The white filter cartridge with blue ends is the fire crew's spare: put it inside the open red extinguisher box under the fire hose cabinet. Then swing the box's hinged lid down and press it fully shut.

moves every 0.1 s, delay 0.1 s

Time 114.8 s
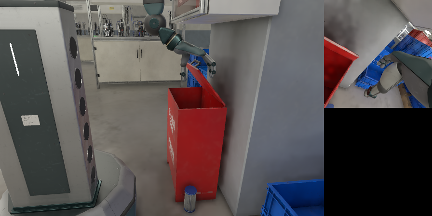C521 R532539432521598505597480485083t515498624i521596625m504596625e480407431

R500512500e500513500
R500516500e500516500
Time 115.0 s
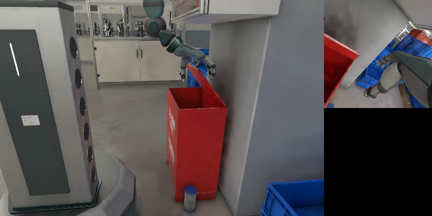C521 R532541432521598505597480485083t515498624i521596625m504596625e480410431

R500519500e500520500
R500522500e499522500
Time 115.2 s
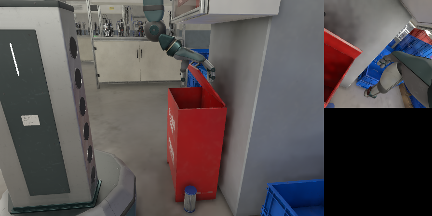C521 R532545432521598505597480485083t515497624i521596625m504596625e480414431

R500523500e499524500
R500522500e499523500
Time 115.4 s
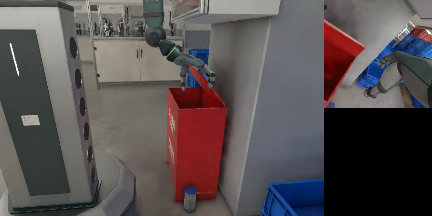C521 R532550432521598505597480485083t515498624i521596625m504596625e479419431

R500520500e500520500
R500520499e500520500
